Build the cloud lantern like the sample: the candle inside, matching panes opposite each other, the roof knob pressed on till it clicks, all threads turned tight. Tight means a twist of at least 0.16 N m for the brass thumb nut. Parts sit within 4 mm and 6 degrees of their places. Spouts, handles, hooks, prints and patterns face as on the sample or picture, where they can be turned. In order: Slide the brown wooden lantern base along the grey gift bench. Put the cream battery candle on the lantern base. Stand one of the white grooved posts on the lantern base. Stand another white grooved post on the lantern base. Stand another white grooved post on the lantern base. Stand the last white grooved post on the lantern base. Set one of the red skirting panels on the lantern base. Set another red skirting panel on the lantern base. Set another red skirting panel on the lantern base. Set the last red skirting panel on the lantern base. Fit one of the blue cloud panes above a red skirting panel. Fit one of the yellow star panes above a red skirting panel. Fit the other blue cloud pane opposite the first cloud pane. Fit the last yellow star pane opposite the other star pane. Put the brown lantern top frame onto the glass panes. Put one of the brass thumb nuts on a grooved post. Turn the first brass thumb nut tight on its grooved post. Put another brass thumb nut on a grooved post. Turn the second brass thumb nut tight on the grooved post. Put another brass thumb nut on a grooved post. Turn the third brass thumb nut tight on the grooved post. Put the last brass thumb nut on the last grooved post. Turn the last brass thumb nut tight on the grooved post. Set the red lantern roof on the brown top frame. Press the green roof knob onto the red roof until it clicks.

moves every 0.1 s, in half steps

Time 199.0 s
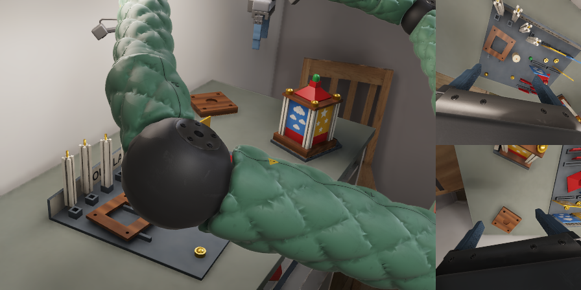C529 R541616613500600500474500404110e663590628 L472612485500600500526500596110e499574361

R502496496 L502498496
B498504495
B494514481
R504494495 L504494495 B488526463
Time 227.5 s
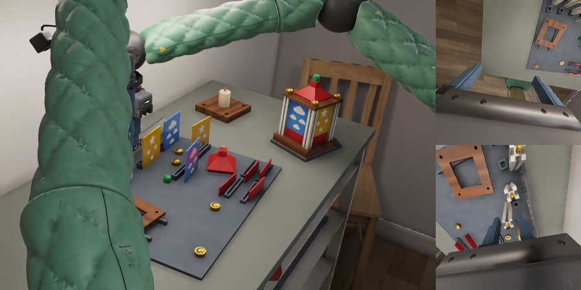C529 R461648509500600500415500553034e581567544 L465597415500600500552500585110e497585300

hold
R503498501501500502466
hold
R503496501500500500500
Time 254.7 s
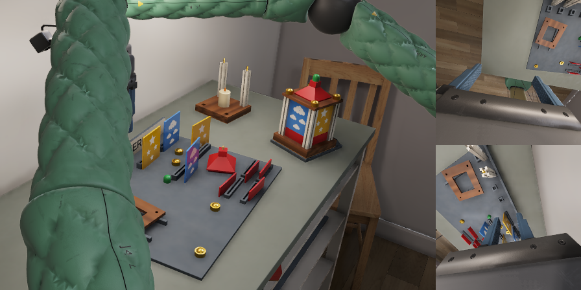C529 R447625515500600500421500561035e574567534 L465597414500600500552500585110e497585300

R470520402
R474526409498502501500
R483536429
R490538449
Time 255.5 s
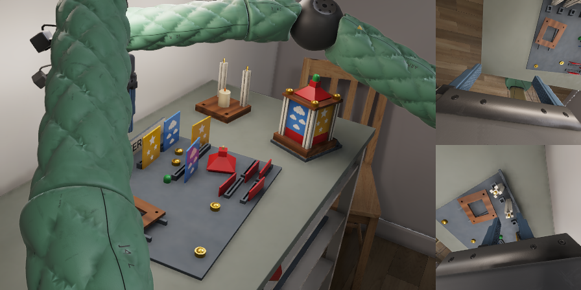C529 R440637492500600500422500562035e564573523 L465597415500600500552500585110e496585300

hold
R503496501
hold
hold
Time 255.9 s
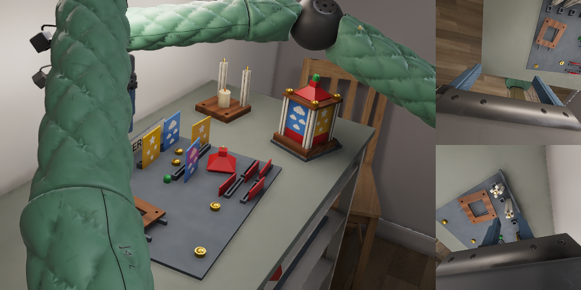C529 R440637492500600500422500562035e564573523 L465597414500600500552500585110e497585300

hold
R505496504
hold
hold
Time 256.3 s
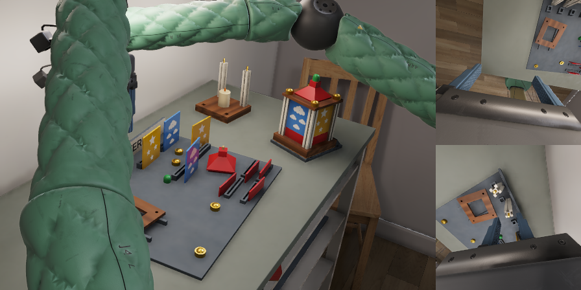C529 R440637492500600500422500562035e565573523 L465597415500600500552500585110e496585300

hold
R504508502
R504520502
R503536501
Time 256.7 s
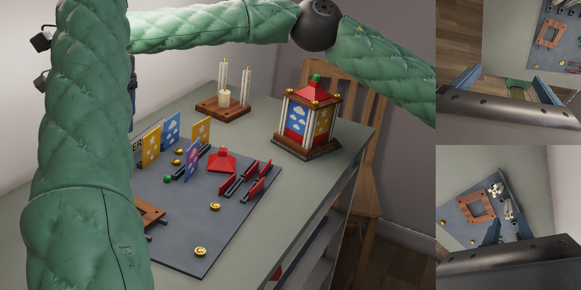C529 R440640493500600500422500562035e564574524 L465597414500600500552500585110e497585300

R503546501e479536487
R504540499
R504524499
R504510499
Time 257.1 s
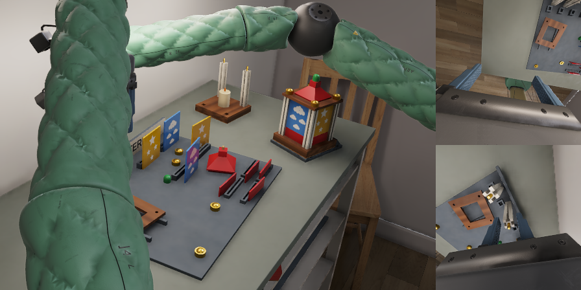C529 R440648492500600500422500562035e564577524 L465597415500600500552500585110e497585300

hold
R504496502
R504496502500498500465
hold
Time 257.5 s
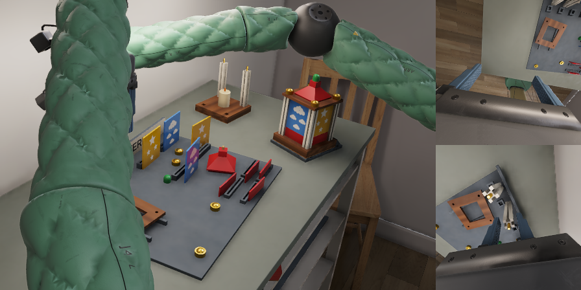C529 R440648492500600500421500561035e564577525 L465597415500600500552500585110e497585300

hold
R503496501
hold
hold
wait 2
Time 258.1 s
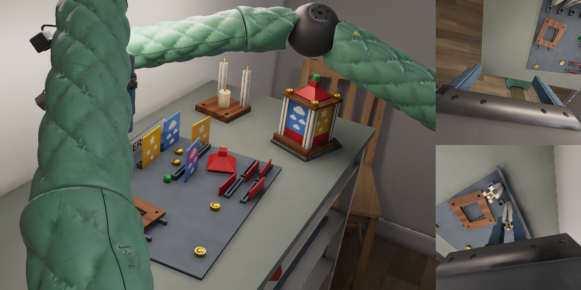C529 R440648492500600500421500561018e564577525 L465597415500600500552500585110e496585300

R503486501
R503474501
R504452499
R506430501
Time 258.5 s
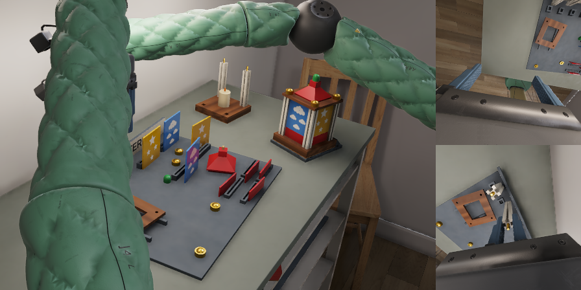C529 R440641492500600500421500561018e564575524 L465597415500600500552500585110e497585300

R504414502
R506414506
R513426520
R521444539
